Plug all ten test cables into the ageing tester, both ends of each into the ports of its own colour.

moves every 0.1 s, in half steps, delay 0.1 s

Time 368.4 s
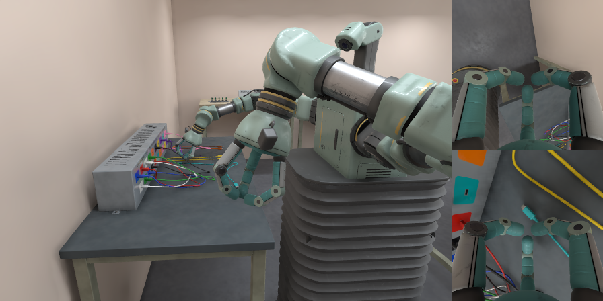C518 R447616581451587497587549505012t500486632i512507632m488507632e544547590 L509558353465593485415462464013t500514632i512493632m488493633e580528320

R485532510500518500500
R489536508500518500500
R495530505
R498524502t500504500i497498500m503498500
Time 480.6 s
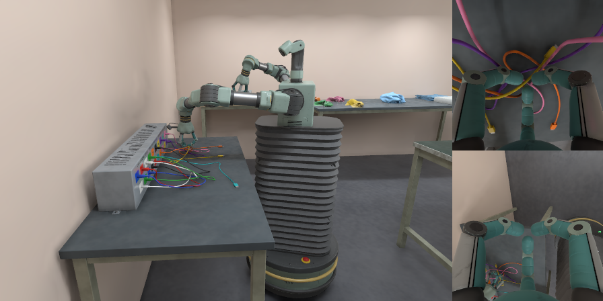C518 R520558747468593521577538449013t500486632i512507632m487508633e599523765 L443616627494599508441490580014t500514632i513493633m487493633e485538566

L505498493t500496500i496502500m505502500
Lt500496500i495502500m505503500
L505496495t500496500i496502500m505503500
L503498495t500495500i495503499m505503499
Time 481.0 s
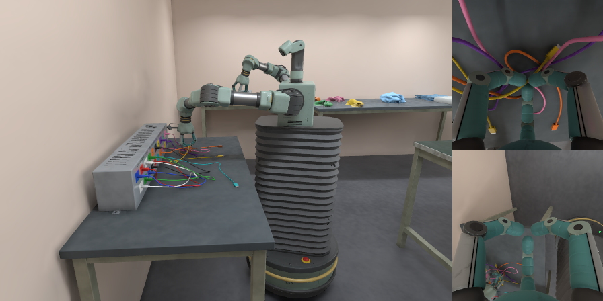C518 R520558747468593521577538449013t500486632i512507632m487508633e599523765 L444616626494599508441490580004t500509633i509495633m492495634e485538565

L503498495t500495500i494503499m506503499
Lt500494499m502501498
Lt500498498i497501497m504502497
Lt500490492i487507488m514508488
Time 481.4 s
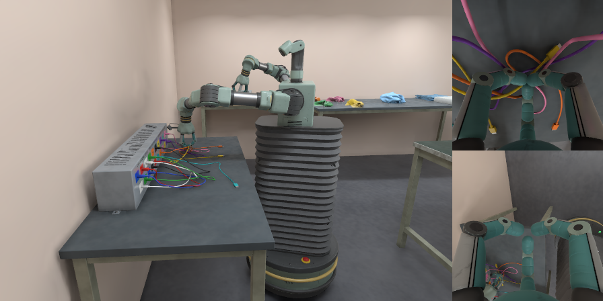C518 R520558747468593521577538449013t500486632i512507632m487508633e599523765 L444616626494599508441490580000t500507634i508496635m493496635e485538564

Lt500484486i479512479m523513478
Lt500479481i473515471m527516470
L503494495500498500500t500480482i474514472m526515471
L505492493500496500500m525515472
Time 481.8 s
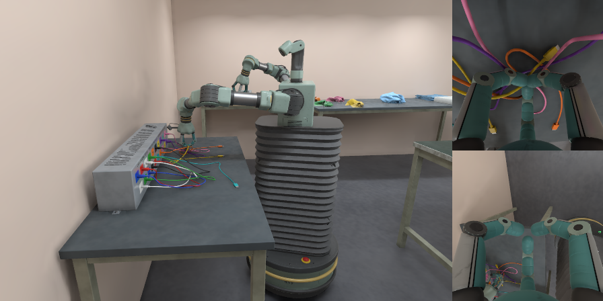C518 R520558747468593521577538449013t500486632i512507632m487508633e599523765 L444616626494599508441490580000t500505633i507497633m494497633e486538564

L507490489500488500500i475514473
L508488485500482502500
L509486481502474502500
L511484476505470503500
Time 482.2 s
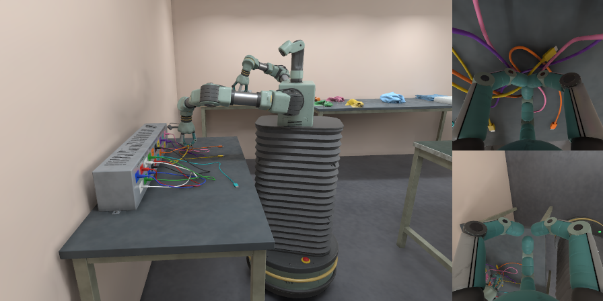C518 R520558747468593521577538449013t500486632i512507632m487508633e599523765 L445615625493599508435490575000t500505633i507497633m494497633e486537562

L511480474509470509500
L511478476514474516500e512486444
L509474481519484522500
L510472486522492525500
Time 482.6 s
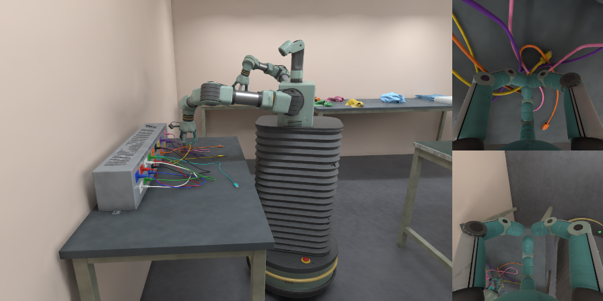C518 R520558747468593521577538449013t500486632i512507632m487508633e599523765 L446612621485598512424481563000t500505633i507497633m494496633e488534552

L507468493522504527500
L508468499522510525500
L504476501517510518500
hold
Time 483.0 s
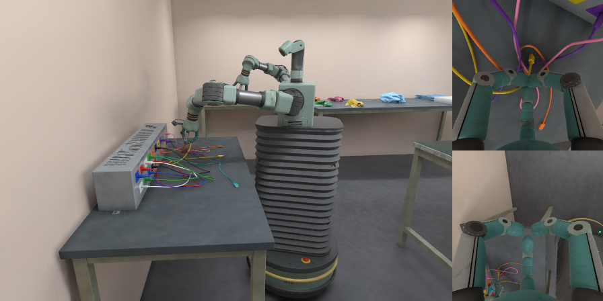C518 R520558747468593521577538449013t500486632i512507632m487508633e599523765 L447607620472593523429464560000t500505633i507497633m494496633e490534544

hold
hold
hold
L502494500500502500500
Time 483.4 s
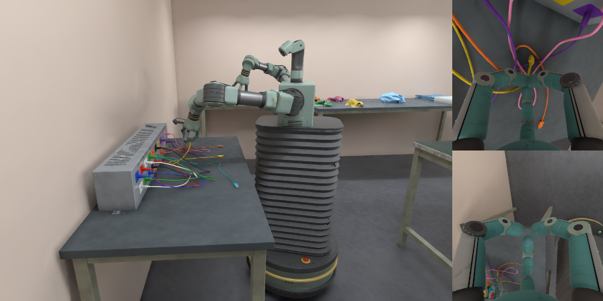C518 R520558747468593521577538449013t500486632i512507632m487508633e599523765 L447606621469591527431459560000t500505633i507497633m495496633e491534541

L504476501500506500500
L503454510500512502500
L502440528502514502500
L499440551502516502500
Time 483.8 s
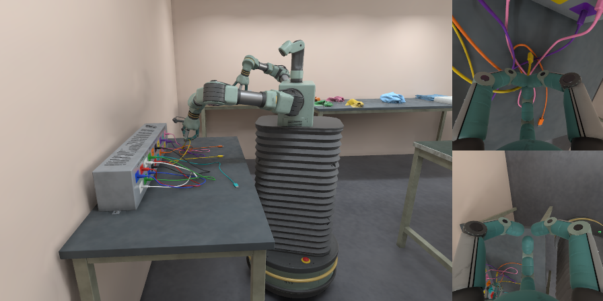C518 R520558747468593521577538449013t500486632i512507632m487508633e599523765 L447603621470591528433459562000t500505633i507497633m494496633e491533541

L497456569502516502500
L495474581500518502500
L492490586502516502500
L490498588502516502500
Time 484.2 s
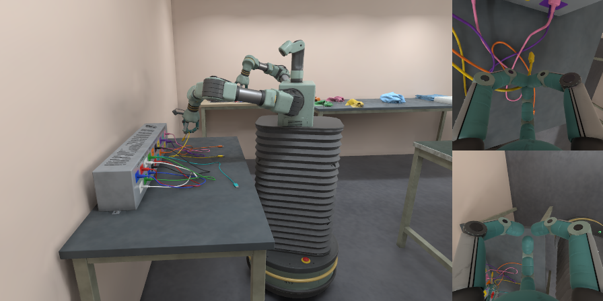C518 R520558747468592521577538449013t500486632i512507632m487508633e599523765 L446595632472591532440458568000t500505633i507497633m494496633e490530549

L490502588502516502500
L492504588502518502500
L491516584502518502500
L491528578502516502500
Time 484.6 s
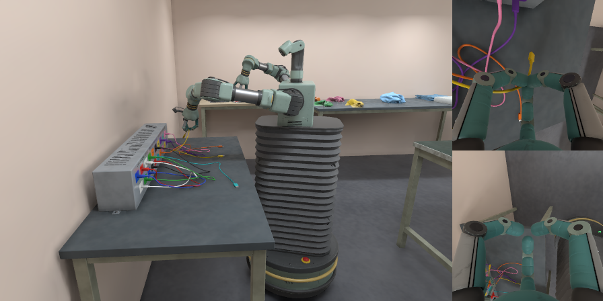C518 R520558747468593521577538449013t500486632i512507632m487508633e599523765 L444596649476590536448457574000t500505633i507497633m494497633e486533566

L491544564502516502500
L492554546502516502500
L494554527504516501500
L498548512505516503500
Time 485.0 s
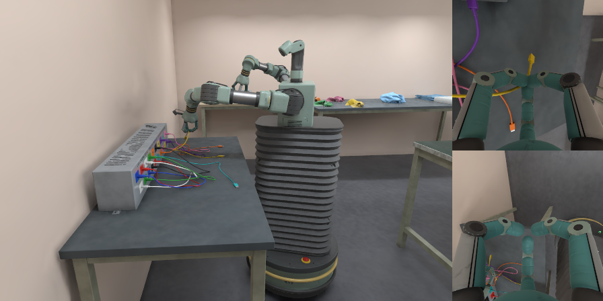C518 R520558748468593521577538449013t500486632i512507632m487508633e599523765 L443604661479590539456456578000t500505633i507497633m494497633e485540575

L502540502505512503500m525515472
L505534491505506503500
L510532484
L511534478
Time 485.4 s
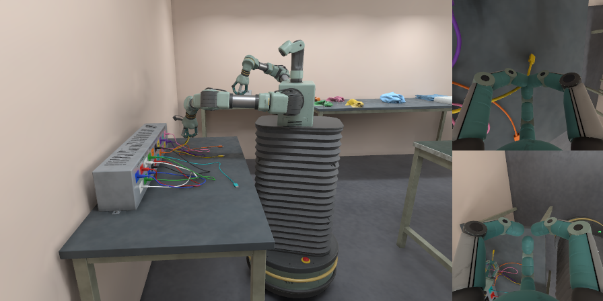C518 R520558747468593521577538449013t500486632i512507632m487508633e599523765 L442610662480589542462454580000t500505633i507497633m495496633e485544574

L513534474
L510534472
L513530474
L511528476e500512486
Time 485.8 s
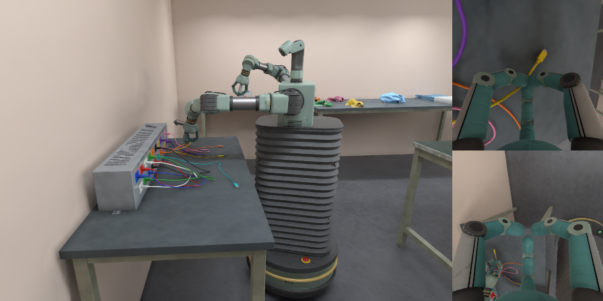C518 R520558747468593521577538449013t500486632i512507632m487508633e599523765 L444617658480588542462453580000t500505633i506497633m495496634e485549569

L511524480
L510520483
L506512487i475514474
hold
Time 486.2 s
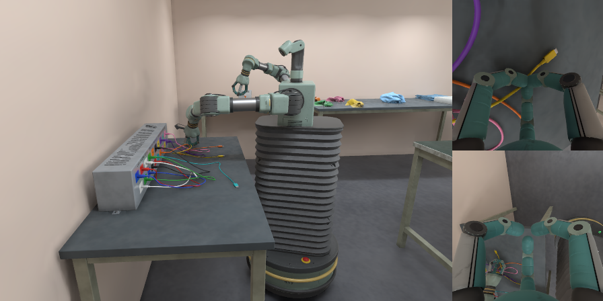C518 R520558747468593521577538449013t500486632i512507632m487508633e599523765 L446622655480588542462453580000t500505633i506497633m495496634e485550567

hold
hold
hold
hold
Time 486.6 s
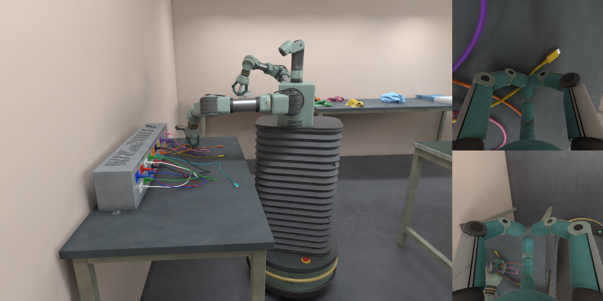C518 R520558747468593521577538449013t500486632i512507632m487508633e599523765 L446622654480588542462453580000t500505633i506497633m495496633e485550567

hold
hold
hold
hold
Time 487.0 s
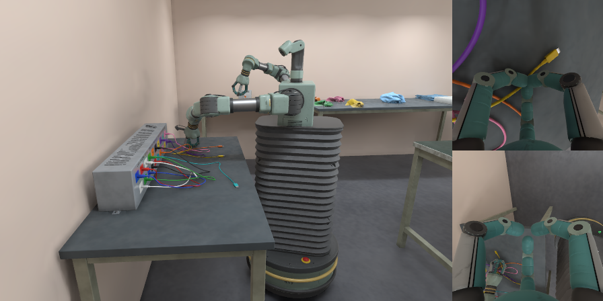C518 R520558747468593521577538449013t500486632i512507632m487508633e599523765 L446622654480588542462453580000t500505633i506497633m495496633e485550567

hold
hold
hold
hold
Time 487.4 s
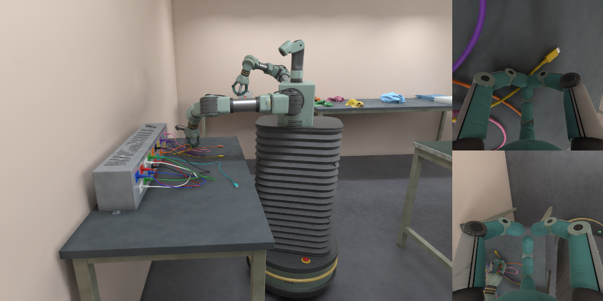C518 R520558747468593521577538449013t500486632i512507632m487508633e599523765 L446622654480588542462453580000t500505633i506497633m495496633e485550567

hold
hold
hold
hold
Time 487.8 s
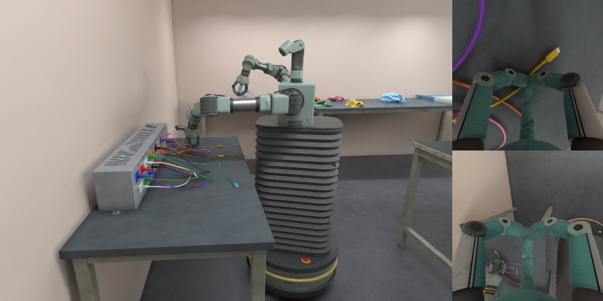C518 R520558747468593521577538449013t500486632i512507632m487508633e599523765 L446622654480588542462453580000t500505633i506497633m495496633e485550567

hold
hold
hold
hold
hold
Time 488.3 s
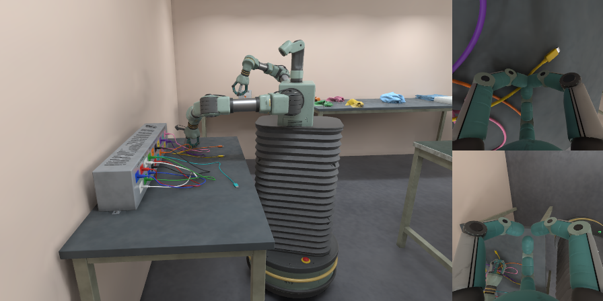C518 R520558747468593521577538449013t500486632i512507632m487508633e599523765 L446622654480588542462453580000t500505633i506497633m496496633e485550567

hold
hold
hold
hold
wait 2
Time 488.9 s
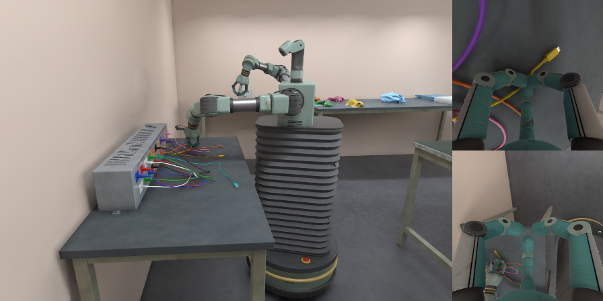C518 R520558747468593521577538449013t500486632i512507632m487508633e599523765 L446622654480588542462453580000t500505633i506497633m496496633e485550567

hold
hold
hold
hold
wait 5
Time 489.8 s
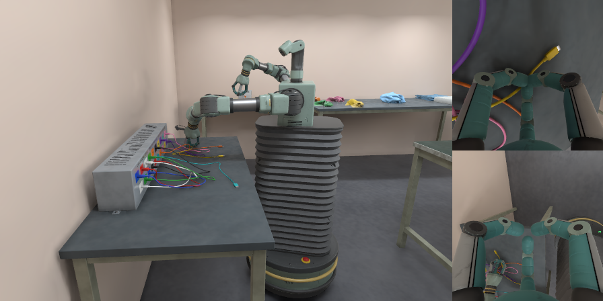C518 R520558747468593521577538449013t500486632i512507632m487508633e599523765 L446622654480588542462453580000t500506634i507497633m495496634e485550567

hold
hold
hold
L502500498t500481482i475513474m524515473
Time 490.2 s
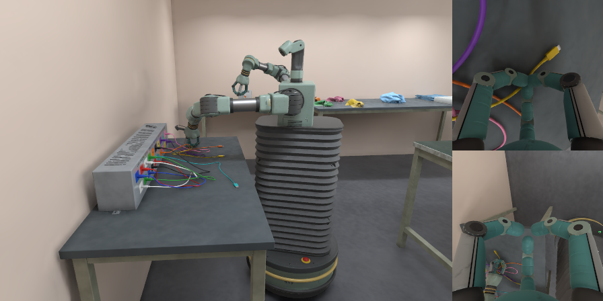C518 R520558747468593521577538449013t500486632i512507632m487508633e599523765 L446622654480588542462453580000t500506634i507497633m495496634e485550567

L502502498t500488488i483509483m517511482
Lt500502496i497501494m502502494
Lt500511500i507495499m491496499
L504496497t500511500i509493500m490494500
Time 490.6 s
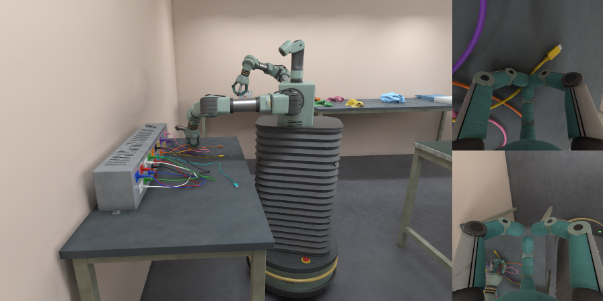C518 R520558747468593521577538449013t500486632i512507632m487508633e599523765 L446623654480588542462453580001t500509632i508497631m493497631e485550567

L504492497t500505501i504495501m494496501
L502484498t500501500i502498501m497498501
L500476500m501500500
L499468510t500499500
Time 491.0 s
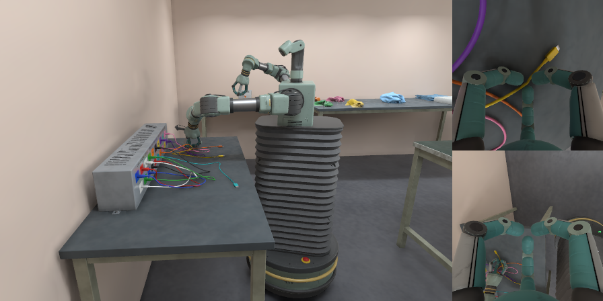C518 R520558747468593521577538449013t500486632i512507632m487508633e599523765 L446622654480588542462453580015t500515633i513492632m486492633e485550566

L497464521502502502500
L496468531
L494478533502504502500
L494486533502504502500
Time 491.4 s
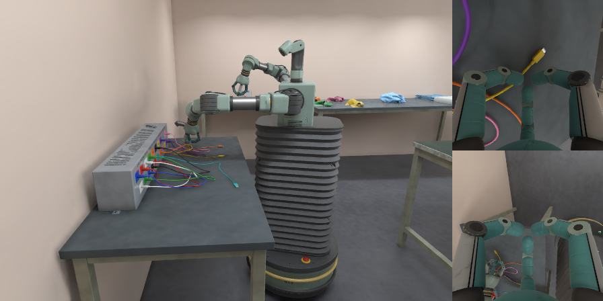C518 R520558747468593521577538449013t500486632i512507632m487508633e599523765 L445616659480588543463452580014t500514633i513492632m487493632e485547570

L496490527504504501500
L498494516
L501496506
hold
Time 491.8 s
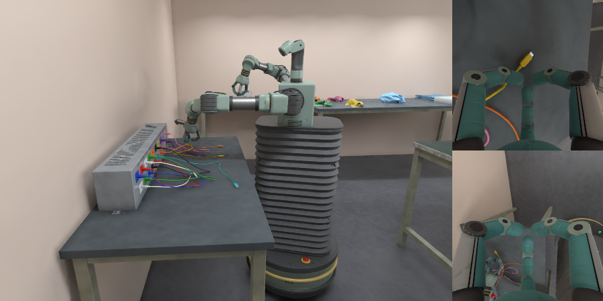C518 R520558747468593521577538449013t500486632i512507632m487508633e599523765 L444615663480587545465451579014t500514633i513492632m487493632e485548573

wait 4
L501496496
hold
hold
hold
L494502503500492500500
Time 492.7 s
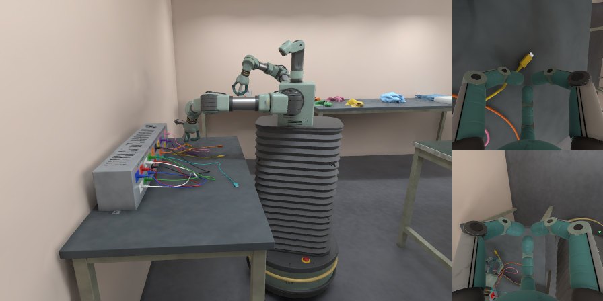C518 R520558747468593521577538449013t500486632i512507632m487508633e599523765 L444615662480587545465451579014t500514633i513492632m487493632e485548573

L487508506500482500500
L483512508500476500500
L485512508500476500500
L491514505500484500500
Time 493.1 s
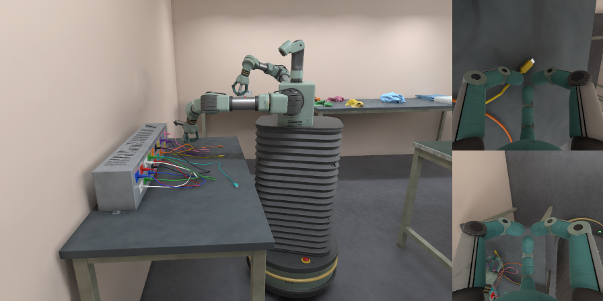C518 R520558747468593521577538449013t500486632i512507632m487508633e599523765 L441617664475587543456451575014t500514633i513492632m487493632e485549576

L496518503
L500522498
L502524498
L502522498
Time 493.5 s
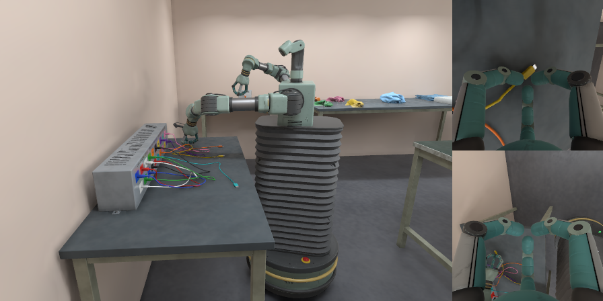C518 R520558747468593521577538449013t500486632i512507632m487508633e599523765 L440621664474587542453451573014t500514633i513492632m487493632e485551578

L504518497t500496500i497502500m503502500
L504512497t500495500i496503500m504502500
L503508495t500495500m504502500
L503504495t500495500i496502500m504502500
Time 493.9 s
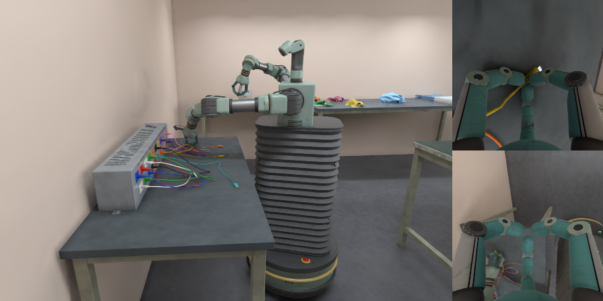C518 R520558747468593521577538449013t500486632i512507632m487508633e599523765 L440624664474587542453451573007t500510633i511494632m490494632e485553578

L503504495t500495500i496502500m504502500
Lt500495500i500499500m500500499
L503506494t500493494i490505492m509505492
Lt500488489i482510483m518510483
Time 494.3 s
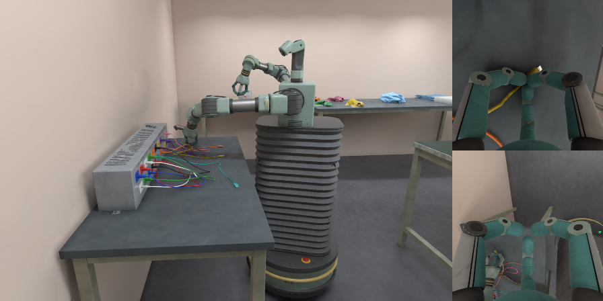C518 R520558747468592521577538449013t500486632i512507632m487508633e599523765 L440624664474587542453450573003t500506633i509495633m491495633e485553578

Lt500484484i476514474m524514475
Lt500484487i478512478m522513478
Li478512478m522512478
L502500498
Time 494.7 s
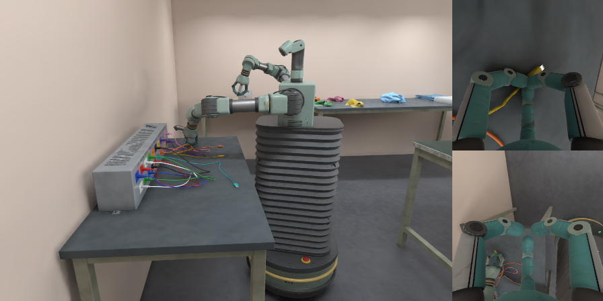C518 R520558747468593521577538449013t500486632i512507632m487508633e599523765 L441624664474587542453451573000t500505631i507497631m493497631e485553577

L502496498
L502494498m523512477
Li477512477
L502492498t500484486
L502490498m523513477
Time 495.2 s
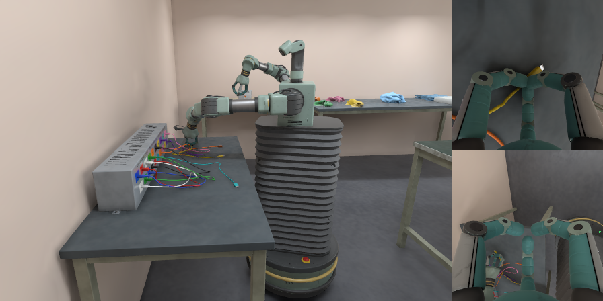C518 R520558747468593521577538449013t500486632i512507632m487508633e599523765 L441624664474587541453451574000t500505631i507497631m493496631e485553577

L502488498
L504488497
L502482498
L502474498
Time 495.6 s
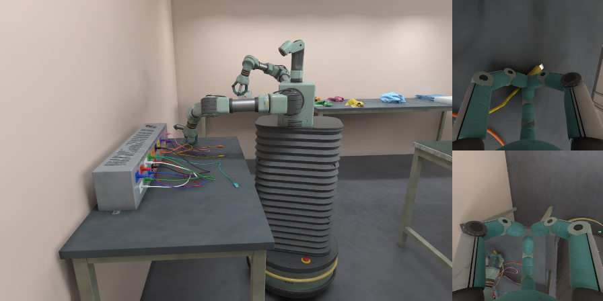C518 R520558747468593521577538449013t500486632i512507632m487508633e599523765 L441623664474587542453451573000t500505631i507497632m493497631e485552577

L502466498
L504462497
L504468497
L502474498
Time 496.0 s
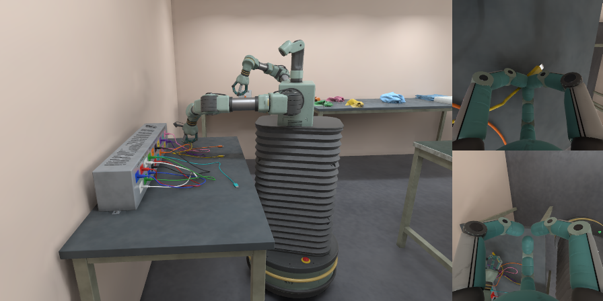C518 R520558747468593521577538449013t500486632i512507632m487508633e599523765 L441618664474587542453451573000t500505631i507497632m493497631e485548576

L502484498
hold
hold
hold
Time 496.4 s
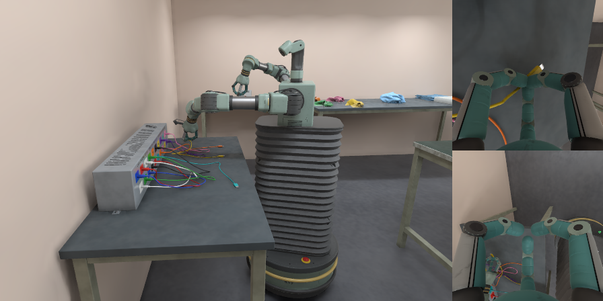C518 R520558747468593521577538449013t500486632i512507632m487508633e599523765 L441615664474587542453451573000t500505631i507497632m493497631e485547576

L507482491500490502500
L512468484502480502500
L519454475502470502500
L522450467502462502500
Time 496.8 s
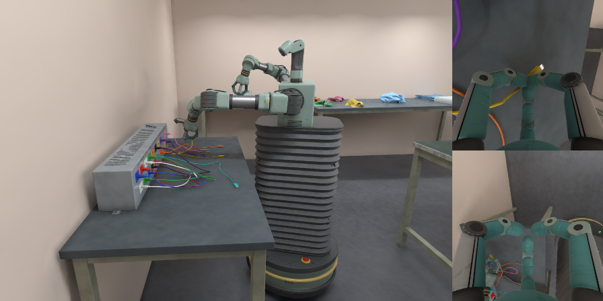C518 R520558747468593521577538449013t500486632i512507632m487508633e599523765 L442611662470587540447450568000t500505631i507497632m493497631e485543574

L522452455502458502500
L518454443502456502500
L515464431502456502500
L511474422502456502500e508466456
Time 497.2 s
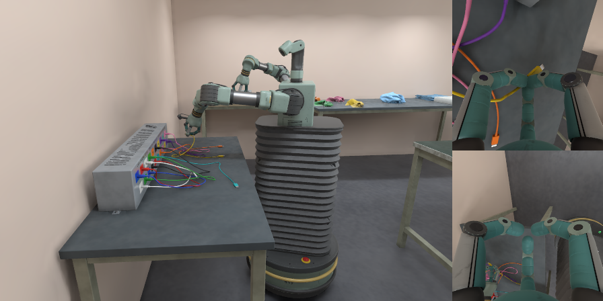C518 R520558747468593521577538449013t500486632i512507632m487508633e599523765 L445604653459586532432448552000t500505631i507497632m493497631e486536568

L507488416500456502500
L503496417501456504500
L495504418501456504500
L487510421501456504500
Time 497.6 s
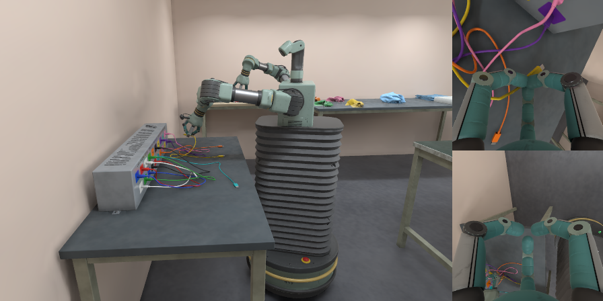C518 R520558747468593521577538449013t500486632i512507632m487508633e599523765 L445603639451585521422447533000t500505631i507497632m493497631e487532560

L470518431500456502500
L458526445500456502500
L449532467500454502500
L447534483501458504500
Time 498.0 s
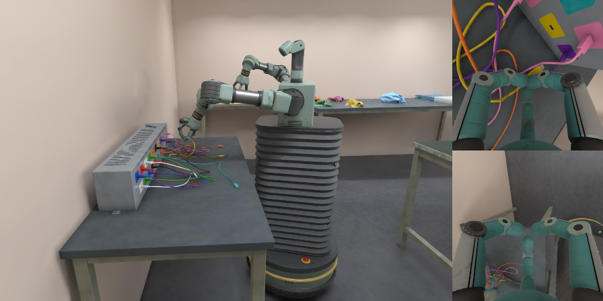C518 R520558747468592521577538449013t500486632i512507632m487508633e599523765 L438607628446584507417446511000t500505631i507497632m493497631e487535559

L443528494501468504500
L443524496
L449514495
L461508493500498500500
